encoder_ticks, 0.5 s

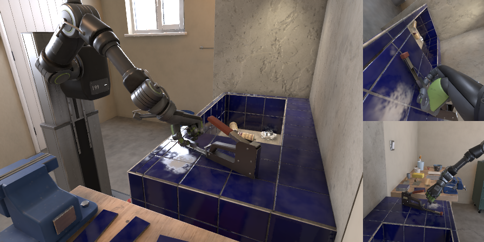R joints 132 6 -4 88 -108 32 35, 600 -122 45, 40 -13 -91, 35 94 2, 3, tips 18 36 96, 22 61 96, 6 50 64, -12 47 58, -26 45 53. Torso joints 722. Camera 845 -695 364, -41 84 -36, 90 43 -3
3554,2112,2007,3048,824,2413,2446,3,18,36,96,22,61,96,6,50,64,-12,47,58,-26,45,53,722

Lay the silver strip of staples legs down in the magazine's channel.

3506,2090,2074,3025,882,2319,2443,0,18,39,96,22,58,95,6,50,65,-12,48,58,-25,45,53,722
